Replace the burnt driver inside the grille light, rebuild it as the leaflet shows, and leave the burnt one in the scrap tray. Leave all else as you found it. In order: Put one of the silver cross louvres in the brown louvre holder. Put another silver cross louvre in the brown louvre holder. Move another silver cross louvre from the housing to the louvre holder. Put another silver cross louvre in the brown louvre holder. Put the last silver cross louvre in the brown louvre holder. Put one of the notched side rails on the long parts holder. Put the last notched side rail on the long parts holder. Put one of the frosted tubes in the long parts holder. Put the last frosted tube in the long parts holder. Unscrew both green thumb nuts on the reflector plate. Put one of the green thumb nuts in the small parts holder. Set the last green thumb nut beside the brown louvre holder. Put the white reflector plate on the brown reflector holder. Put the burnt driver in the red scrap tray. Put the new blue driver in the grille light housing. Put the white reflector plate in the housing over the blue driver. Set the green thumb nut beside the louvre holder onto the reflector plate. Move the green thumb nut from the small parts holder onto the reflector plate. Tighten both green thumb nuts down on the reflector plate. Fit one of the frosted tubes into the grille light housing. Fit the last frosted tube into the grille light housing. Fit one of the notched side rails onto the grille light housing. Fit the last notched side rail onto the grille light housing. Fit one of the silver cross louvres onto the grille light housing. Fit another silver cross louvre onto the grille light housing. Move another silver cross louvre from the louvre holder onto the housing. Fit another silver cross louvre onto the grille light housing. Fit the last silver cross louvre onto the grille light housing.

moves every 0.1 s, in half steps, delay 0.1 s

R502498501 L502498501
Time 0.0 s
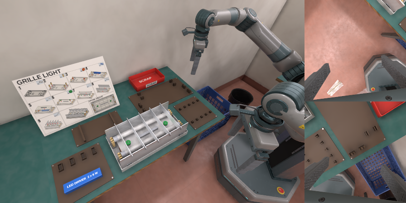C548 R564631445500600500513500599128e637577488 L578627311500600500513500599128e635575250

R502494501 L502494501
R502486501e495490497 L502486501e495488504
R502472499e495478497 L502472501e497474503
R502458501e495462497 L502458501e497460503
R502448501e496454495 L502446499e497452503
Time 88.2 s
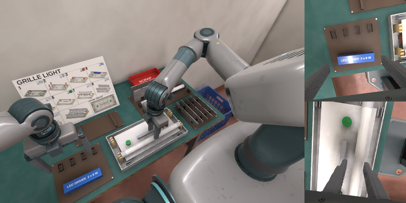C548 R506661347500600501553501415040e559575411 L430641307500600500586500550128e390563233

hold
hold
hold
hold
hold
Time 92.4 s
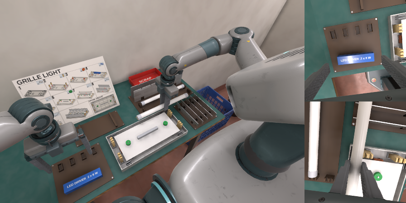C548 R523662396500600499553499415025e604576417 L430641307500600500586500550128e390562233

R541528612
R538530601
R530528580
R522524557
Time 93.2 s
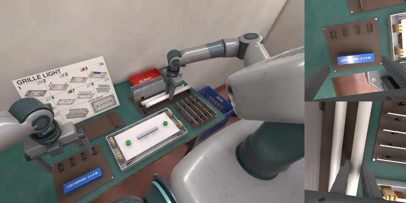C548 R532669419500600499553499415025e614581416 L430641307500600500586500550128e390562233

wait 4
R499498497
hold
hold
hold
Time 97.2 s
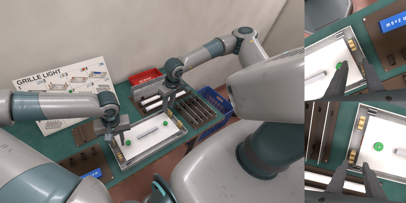C548 R526661386500600501414500448035e602575417 L468660335500600499401500489035e399561296

R491502437499588502500 L535514523501598498500
R492504438499586502500 L535514523501596498500
R492510442498578499500 L532512524500586500500
R494514450498568499500 L528512519500574500500
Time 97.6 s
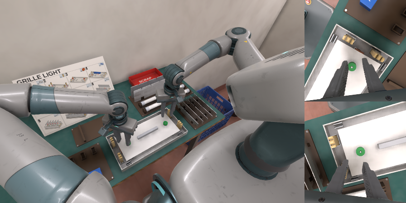C548 R524662376500600501400500497035e596577418 L474663339500600499411500545035e404562305

R494516462498550499500 L520510514500556500500
R497514473500534500500 L514506508501538498500
R499508486500518500500e487502499 L508502502503520499500
Re494496499
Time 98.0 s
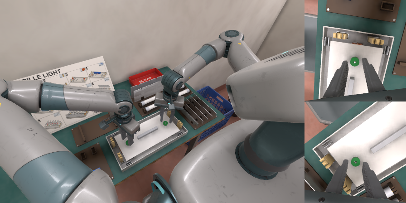C548 R523665370500600500402500522035e591579418 L477665341500600500426500568035e406563309

L503500499500502500500
hold
hold
R499506497 L500506496
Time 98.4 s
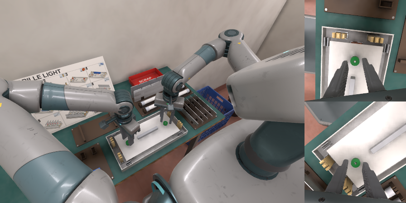C548 R524665370500600500403500523035e591578417 L477665341500600500427500568035e406563309

R499516497 L500516496
R499526497 L500526496
R501528498 L501530498
R501522498 L501524498
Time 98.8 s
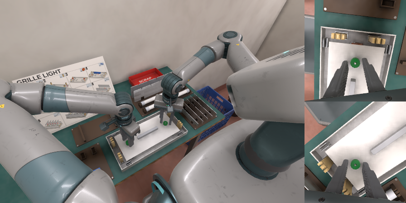C548 R523669370500600500403500523035e590581418 L477669341500600499427501568035e406567310

R502514497 L501514498e505506507
R501506498 Le504500505
hold
hold
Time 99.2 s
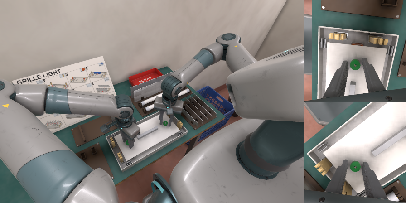C548 R523671370500600500403500523035e590583418 L477671341500600499427500568035e406567311

R501498498500500500478 L501500498502500501478
hold
R501498498 L501498498
hold
R501498498500492500500 L501498498500492500500
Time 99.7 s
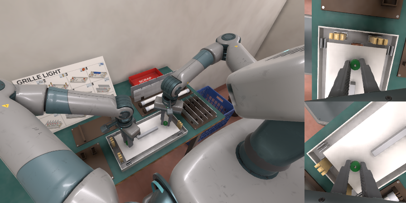C548 R523671370500600500403500523023e590583418 L477671341500600500427500568023e406567311

R501498498500454500500 L501498498500454500500
R501498498500408500500 L501498498500408500500
R501498498500378500500e494482499 L501498498500378500500
R501498498500366500500 L501498498500366500500
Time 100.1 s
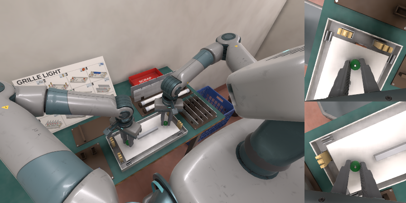C548 R523671370500600500402500480023e590582418 L477671341500600500405500531023e406569310

R501498498500364500500 L501498498500364500500e494516494
R501498498499364502500e497482498 L501498498500364500500
R501498498499364502500 L501498498500364500500
R501498498499364502500 L501498498500364500500
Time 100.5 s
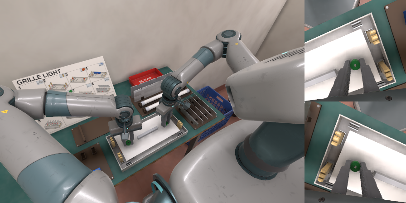C548 R523671370500600500449500414023e589578417 L477671341500600500413500451023e405572309

R501498498499364502500e495482497 L501498498500364500500
R501498498499364502500 L501498498500364500500
R501498498499364502500 L503498499500364500500e498516499
R501498498499364502500 L503498499500364500500
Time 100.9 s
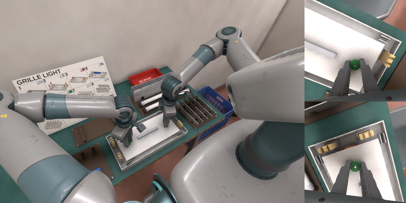C548 R523671370500600500529500404023e588575417 L477671341500600500477500403023e404575308

R501498498500364500500e498486499 L503498499500364500500
R501498498500364500500 L503498499500364500500
R501498498500364500500e494482499 L503498499500364500500e498518496
R501498498500364500500 L503498499500364500500
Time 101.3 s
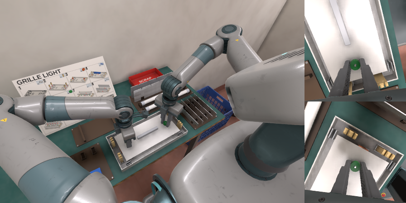C548 R523671370500600500590500456023e587573417 L477671341500600500556500417023e403579307

R501498498500362500500 L503498499500362500500
R501498498500362500500e492484498 L503498499500362500500e499516495
R501498498500364500500 L503498499500364500500
R501498498500364500500 L503498499500364500500
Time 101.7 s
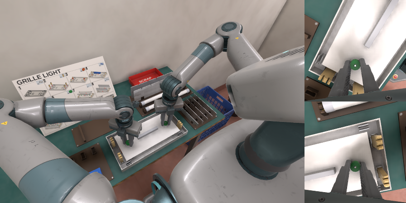C548 R523671370500600500593500538023e586570416 L477671341500600500599500486023e402582307

R501498498500364500500e493484496 L503498499500364500500
R501498498500364500500 L503498499500364500500
R501498498500364500500e495482497 L500498500500366500500e498518496
R501498498500374500500 L500498500500374500500
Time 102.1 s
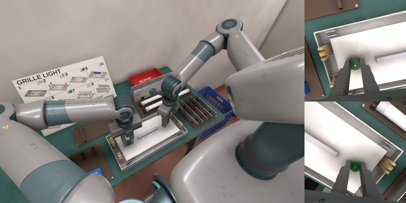C548 R523671370500600500535500594023e585567416 L477671341500600500577500564023e402585306

R501498498500412500500 L500498500500412500500
R501498498500454500500 L500498500500454500500
hold
hold
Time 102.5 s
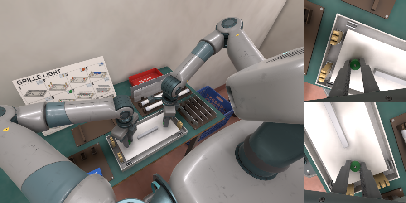C548 R523671370500600500496500600023e584566415 L477671341500600500547500588023e402587306

hold
R501498498500502500512 L501498498500500500512
hold
hold
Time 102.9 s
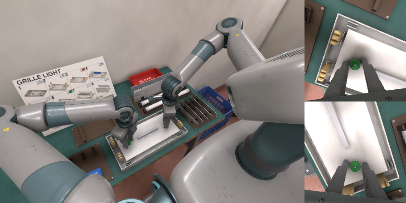C548 R523671370500600500497500600035e584566415 L477671341500600500546500589035e402587306

hold
R501498498500506500500 L501500498500508500500
R501498498500546500500e502502501 L501500498500548500500
R501498498500590500500 L501498498500590500500
R501500498500622500500e505510503 L501498498500622500500e502478504
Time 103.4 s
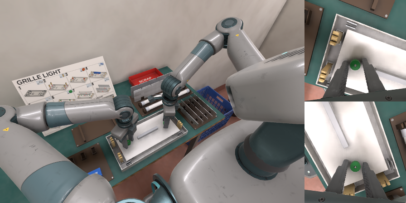C548 R523671370500600500512500599035e585566415 L477671341500600500560500580035e402586306

R501500498500632500500 L503498499500632500500
R501498498500634500500 L503498499500636500500
R501498498500636500500e507518504 L501498498500636500500e502480504
R501498498500636500500 L501498498500636500500
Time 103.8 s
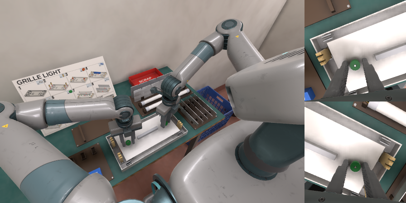C548 R523671370500600500579500561035e586569416 L477671341500600500599500513035e402583307

R501498498500636500500 L500498500500636500500
R501500498500636500500e505516503 L501500498500636500500
R503500499500636500500 L501498498500636500500
R501498498500636500500 L501498498500636500500e502480504
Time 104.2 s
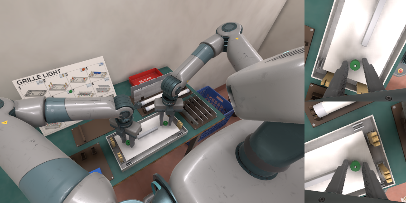C548 R523671370500600500599500483035e587572417 L477671341500600500577500436035e403579307

R501498498500636500500 L501498498500636500500
R501498498500636500500e508516502 L501498498500636500500
R501500498500636500500 L501498498500636500500e502482504
R501498498500636500500 L501498498502636501500
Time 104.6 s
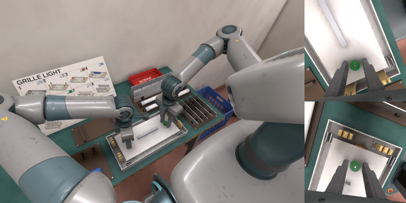C548 R523671370500600500554500416035e588575417 L477671341500600499505499400035e404576308

R501498498500636500500 L501498498500636500500e504482505
R501498498500638500500 L501498498500636500500
R501500498500636500500e501516503 L500498500500636500500e503480502
R501498498500636500500 L501498498500636500500
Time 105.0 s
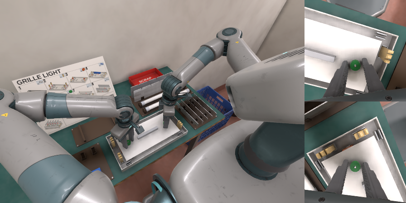C548 R523671370500600499474499404035e589578417 L477671341500600499429499429035e405573309

R501498498501636498500 L501498498501636498500
R501500498501636498500e504520500 L501500498500636500500e506482506
R498498499500632500500 L500498500500632500500
R500498500502606501500 L501498498500606500500
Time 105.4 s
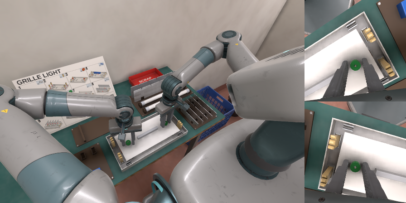C548 R523671370500600500411500454035e590581418 L477671341500600500400500504035e406569310

R501498498500574500500e500506500 L501498498500574500500
R501500498500540500500 L501498498500540500500
L501498498500518500500
R501500498
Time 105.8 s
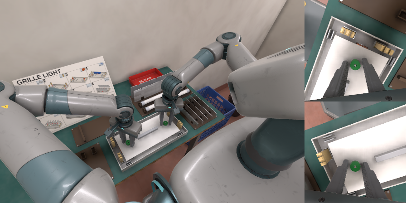C548 R523671370500600500400500496035e590582418 L477670341500600500411500546035e406568311

R501498498500500500478 L501500498500500500478
hold
hold
hold
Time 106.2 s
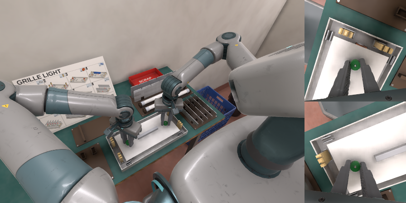C548 R523671370500600500400500496023e590582418 L477671341500600500412500547023e406568311

R501498498500492500500 L501498498500492500500
R501498498500454500500 L501498498500454500500
R501498498502410501500 L501498498500410500500
R501498498502380501500e495484497 L501498498500380500500
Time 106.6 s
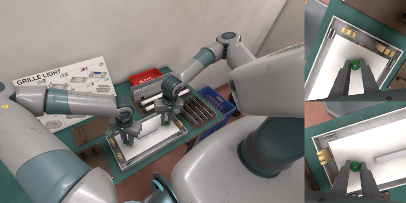C548 R523671370500600500404500473023e590581418 L477671341500600500403500524023e406569310

R501498498502368501500 L501498498500368500500e493516491
R501498498502364501500 L501498498500364500500
R501498498500364500500 L501498498500364500500
R501498498500364500500e494486499 L501498498500364500500
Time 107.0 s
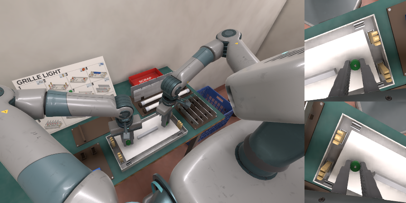C548 R523671370500600500454500411023e589578417 L477671341500600499416500446023e405572309

R501498498500364500500 L501498498500364500500
R501498498500364500500e494482499 L501498498500364500500
R501498498499364502500 L501498498500364500500
R501498498499364502500e495482497 L501498498500364500500e499512497
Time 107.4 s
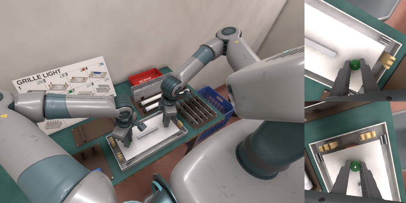C548 R523671370500600500534500406023e588575417 L477671341500600500482500402023e403576308

R501498498500364500500 L501498498500364500500
R501498498500364500500 L501498498500364500500
R501498498500364500500e498486499 L501498498500364500500
R501498498500364500500 L501498498500362500500
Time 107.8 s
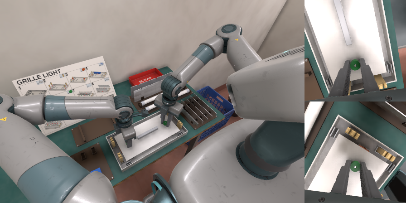C548 R523671370500600500592500461023e587572417 L477671341501600500561500421023e403578307

R501498498500362500500e497482498 L501498498500362500500
R501498498500362500500 L501498498500364500500
R501498498500364500500e497482498 L501498498500364500500e497516501
R501498498500364500500 L501498498500364500500
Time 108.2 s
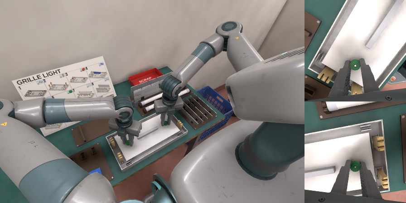C548 R523671370500600500590500543023e586569416 L477671341500600500600500492023e402582306

R501498498500364500500e492484498 L501498498500364500500
R501498498500364500500 L501498498500364500500
R501498498500364500500 L501498498500364500500
R501498498500364500500e495486497 L501498498500364500500e498518499
